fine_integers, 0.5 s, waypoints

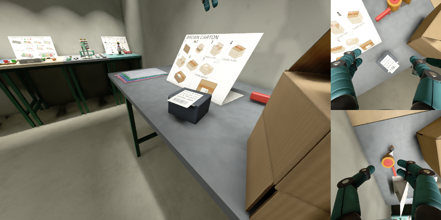R 472 -579 340, 16 7 -98, -55 83 -3, 50, tips 0 -34 146, 12 33 147, -12 33 147. L 608 -79 338, 6 -39 -92, -99 -13 -1, 110, tips 0 64 145, 12 -62 147, -12 -63 147. Base. Head 7 32. Camera 198 10 251, 84 10 -53, 11 -99 0
47193,-57894,34011,-8602,28385,354,4978,0,-3402,14553,1151,3321,14674,-1151,3250,14656,60790,-7881,33791,21366,-18766,4490,10985,0,6433,14539,1151,-6224,14700,-1152,-6301,14651,0,0,0,1146,5571

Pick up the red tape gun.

47053,-57813,34003,-8585,28359,389,4954,0,-3425,14556,1152,3333,14669,-1151,3290,14641,60645,-7774,33805,21372,-18780,4480,10965,0,6360,14563,1152,-6258,14693,-1152,-6235,14686,3691,3321,2156,1116,5569
